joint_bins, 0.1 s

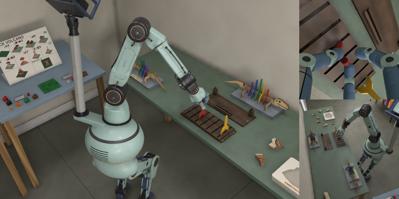R joints 73 13 127 68 29 -42, 192 -421 94, 39 -26 -88, -1 -96 28, 22, tips 0 -18 146, 17 10 147, -16 10 147. Torso joints 198. Base. Camera -1156 -810 1282, 68 37 -64, 44 -90 -5

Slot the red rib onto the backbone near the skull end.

128 129 128 130 128 125 38 128 128 128 128 128 128 128 128 128 128 128 128 128
